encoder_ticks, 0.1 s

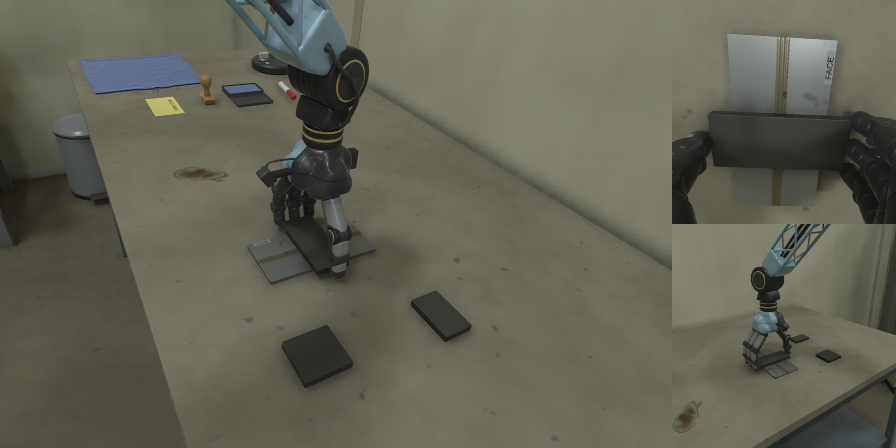R joints 3 62 15 76 -16 45 -74, 863 85 860, 0 2 -100, 0 100 2, 134, tips 0 -84 175, 30 73 178, 0 73 178, -30 73 178. Torso joints 593. Camera 559 -428 1315, 46 67 -58, 86 -51 9
2083,2749,2215,2907,1861,2559,1205,134,0,-84,175,30,73,178,0,73,178,-30,73,178,593

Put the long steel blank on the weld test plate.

2083,2750,2214,2908,1860,2556,1205,120,0,-80,176,30,71,179,0,71,179,-30,71,179,593
